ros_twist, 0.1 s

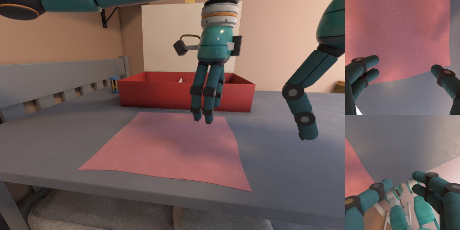R 362 -149 882, 0 0 -100, -44 -90 0, 30, tips 0 -24 145, 12 23 146, -12 23 147. L 500 -24 859, -1 0 -100, 93 -36 -1, 80, tips 0 53 146, 12 -43 146, -12 -45 147. Base. Head 8 22. Camera 190 13 964, 92 13 -37, 14 -99 0

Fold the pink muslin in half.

right_twist: {linear: {x: -0.006, y: 0.097, z: -0.012}, angular: {x: 0.03, y: 0.01, z: 0.30}}
right_gripper: {position: 0.030}
right_thumb: {thumb_x: 0.000, thumb_y: 0.000, thumb_z: 0.000}
right_index: {index_x: 0.000, index_y: 0.000, index_z: 0.000}
right_middle: {middle_x: 0.000, middle_y: 0.000, middle_z: 0.000}
left_twist: {linear: {x: 0.041, y: 0.040, z: 0.009}, angular: {x: -0.01, y: 0.00, z: -0.45}}
left_gripper: {position: 0.062}
left_thumb: {thumb_x: 0.000, thumb_y: -0.027, thumb_z: 0.000}
left_index: {index_x: 0.000, index_y: 0.035, index_z: 0.000}
left_middle: {middle_x: 0.000, middle_y: 0.038, middle_z: 0.000}
cmd_vel: {linear: {x: 0.000, y: 0.000}, angular: {z: 0.00}}
head: {pan: 0.00, tilt: 0.00}
